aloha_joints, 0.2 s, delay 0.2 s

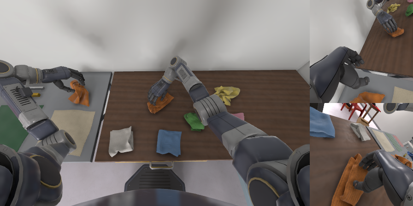R joints -5 58 -24 23 61 -100 -116, 515 -18 842, -9 11 -99, -63 77 14, 44, tips 15 17 124, 21 76 125, 4 76 125, -13 77 122, -28 78 109. L joints 45 43 -4 77 59 -109 -66, 495 372 1002, 15 -19 -97, -61 75 -25, 40, tips 15 -19 125, 21 -74 126, 4 -75 125, -12 -75 122, -28 -77 109. Torso joints 622. Base. Head 0 57. Camera 104 1 1470, 54 0 -84, 0 -100 0
[0.790, 0.746, -0.078, 1.351, 1.034, -1.908, -1.158, 0.41, 0.015, -0.019, 0.125, 0.021, -0.074, 0.126, 0.004, -0.075, 0.125, -0.012, -0.075, 0.122, -0.028, -0.077, 0.109, -0.082, 1.019, -0.420, 0.398, 1.066, -1.738, -2.019, 0.46, 0.015, 0.017, 0.124, 0.021, 0.076, 0.125, 0.004, 0.076, 0.125, -0.013, 0.077, 0.122, -0.028, 0.078, 0.109, 0.622, 0.000, 0.000, 0.000, -0.001, 1.001]

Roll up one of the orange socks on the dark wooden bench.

[0.790, 0.747, -0.078, 1.350, 1.034, -1.908, -1.158, 0.41, 0.015, -0.019, 0.125, 0.021, -0.074, 0.126, 0.004, -0.075, 0.125, -0.012, -0.076, 0.122, -0.028, -0.078, 0.109, -0.094, 1.026, -0.419, 0.340, 1.063, -1.707, -2.056, 0.46, 0.015, 0.017, 0.124, 0.021, 0.076, 0.125, 0.004, 0.076, 0.125, -0.013, 0.077, 0.122, -0.028, 0.079, 0.109, 0.622, 0.000, 0.000, 0.000, -0.001, 1.001]
